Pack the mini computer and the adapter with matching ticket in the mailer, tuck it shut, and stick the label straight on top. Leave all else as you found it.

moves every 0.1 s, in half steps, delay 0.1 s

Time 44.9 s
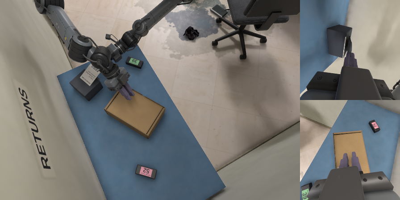C568 R474702335545578457450483415014e392653422 L429719386425517436489402487000e541667459

L563476454497496501500
L565484438497494501500
L566490429497494501500
L566490429499494502500
L568490430499492502500
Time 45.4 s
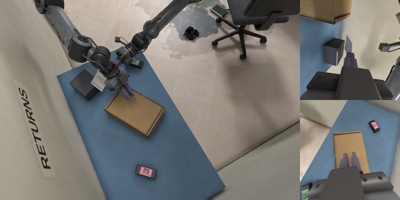C568 R474702335545578457450483415014e392653422 L446713373428516433490401488000e552666458

L569492433499492502500
L570494431500494500500e537500472
L568494430501494498500e537500467
L568494430501494498500
L569496433501494498500
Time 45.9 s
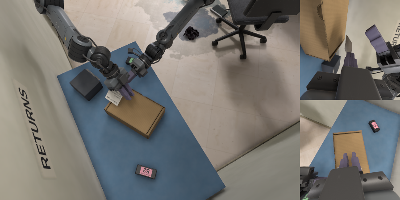C568 R474702335545578457449483415014e392653422 L465711354432516428491401487000e562666451

L570496435502492501500
L565496438502494501500
L539498461501496498500
hold
L499502502500500500500
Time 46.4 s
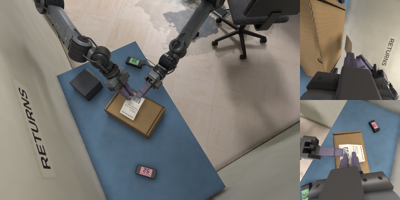C568 R474702335545578457449483415014e392653422 L482709337436517425491401485000e568665445

hold
R501502496 L503504499
R505516483506502496500 L504518501
R508532469512502492500 L506534507
R512538464514500492500 L507538505
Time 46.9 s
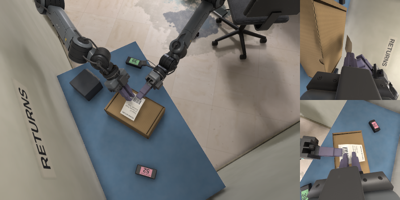C568 R474703335546578457449484415014e394652421 L482710338436517425491401485000e568665444

R511540466512500492500 L505536504
R508546475509500493500 L503530503
R501550486505500498500 L501524503
R500548494503500499500 L500514500
R501544498
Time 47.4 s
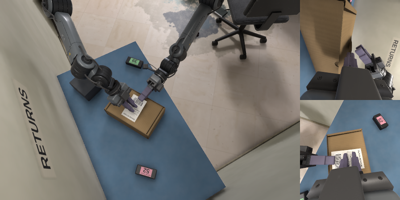C568 R477716326551579466448497415014e404650413 L483720339436517425491401486000e566667443

R500536500
R499526502
R499524502
L498490499497500501513
hold
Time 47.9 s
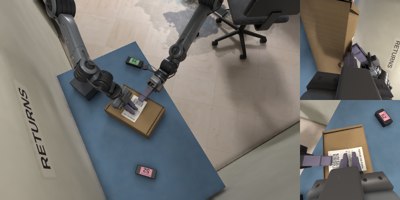C568 R477722326552578467448498414015e407650413 L483722339436519425490402484000e566667443

hold
hold
hold
hold
hold
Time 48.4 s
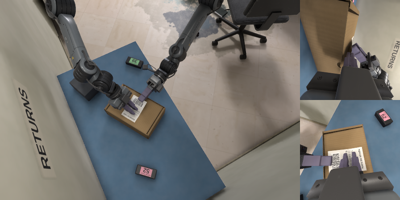C568 R477722325552578467449498414014e407650413 L483722339437519425490402484000e566667443

hold
L505506510
L515504527
R502514501499502502540 L527504547
R501514503499502502540 L538500558
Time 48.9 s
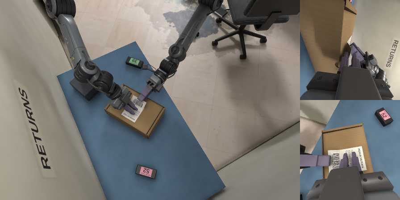C568 R477723326552579467448498414014e407650413 L483720338436517425491401486013e566666444

R503514503499500502540 L539490558
R504514506502500501540 L544482564e543460545
R506514511502500501540 L543480566500500500537
R512514520502500501540 L526486543
R509514516500500500540 L509496516
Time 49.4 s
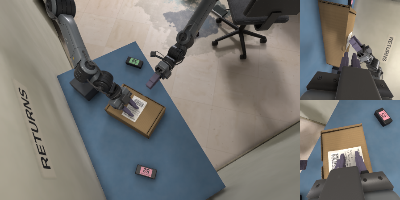C568 R477723326551579466448497414039e406651414 L494717356436517425491402485013e576656457

R509514516502500501533
R509514516502500501524
R510514519
R503510514
R499492513
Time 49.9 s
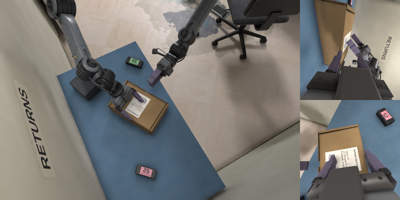C568 R479723328552578466447498415091e406652415 L495716358436517425491402485050e577655458

R496466516
R482438514
R463424518
R454420525
R454424529
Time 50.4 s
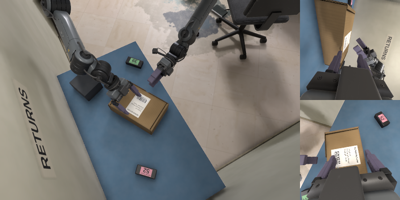C568 R475712332551579466448497415092e398652418 L495716358436517425491402485050e577655458

R471454519
R490486505
hold
hold
R522530498501500503486 L521488506
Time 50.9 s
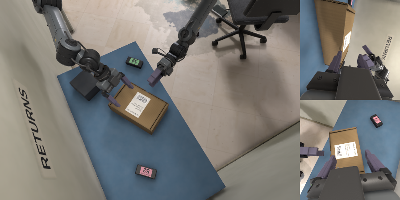C568 R468701336551579466448497415092e391651421 L495716358436517425491402485050e577655458

R547560495 L542476514
R562572494502500501500 L555474517
R556570494501502503500 L548476515
R539560494 L525484508
R527550498 L507494503
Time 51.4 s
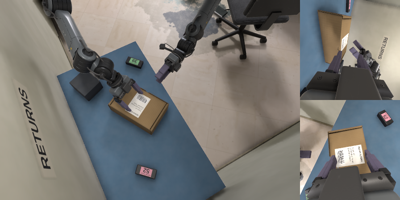C568 R480715334550580467447497415082e402654419 L505711362436518425490402485050e584648461

R513538499
R503528499
R500514500502500501500
R499508502e500494494
R497488503
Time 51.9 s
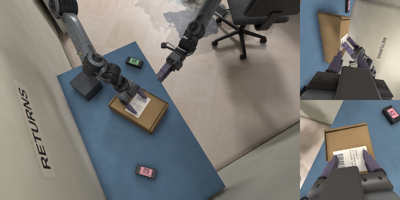C568 R483723334549580467447497415078e407655418 L506710362436517425491402485050e585647462

R493460506
R480434514500500500500
R462426521
R455424527
R457428528
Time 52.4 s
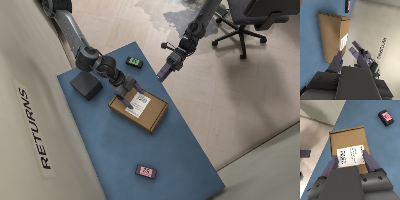C568 R480713336549581467447497415078e399654420 L506710362436517425491402485050e585647462

R472454517
hold
hold
hold
hold
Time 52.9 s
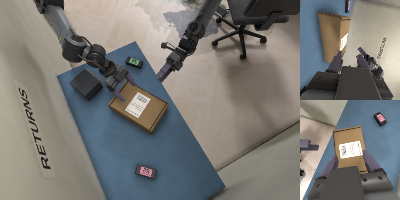C568 R473701340549581467447497415078e393653422 L506710362436517425491402485050e585647462

hold
hold
hold
hold
hold
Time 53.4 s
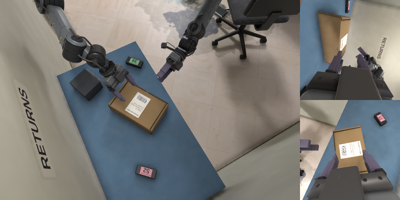C568 R473701340549581467447497415078e393653422 L506710362436517425491402485050e585647462

hold
hold
hold
hold
hold
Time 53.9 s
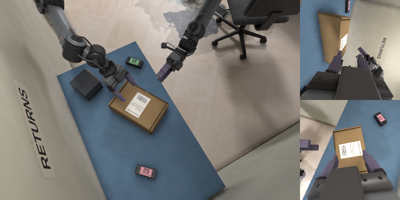C568 R473701340549581467447497415078e393653422 L506710362436517425491402485050e585647462

done
